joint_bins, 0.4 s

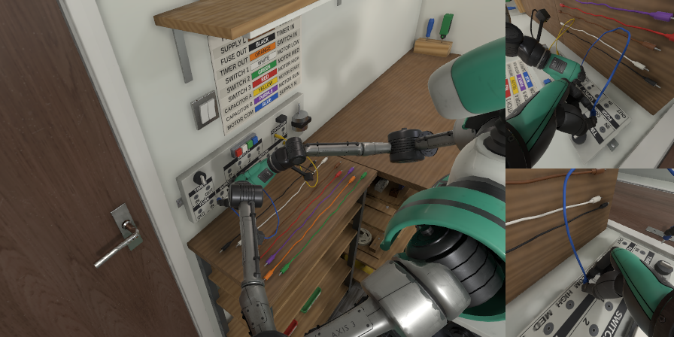R joints 54 14 -57 80 28 -52 -66, 641 26 113, 85 -19 -50, -2 92 -39, 0, tips 14 37 126, 17 57 127, 6 45 65, -10 43 58, -22 42 52. L joints 48 59 -46 115 57 -51 -68, 565 197 193, 82 20 -54, -2 94 33, 1, tips 12 -36 124, 16 -58 125, 7 -45 66, -10 -42 59, -22 -41 53. Torso joints 283. Base. Camera 26 596 831, 56 -54 -63, -74 -66 -9

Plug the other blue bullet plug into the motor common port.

133 125 127 118 134 129 120 0 130 138 120 131 118 119 128 128 127 128 128 127 128 128 128 128 128 128 127 128 128 128 0 128 128 128 128 128 128 128 128 128 128 128 128 128 128 128 128 128 128 128
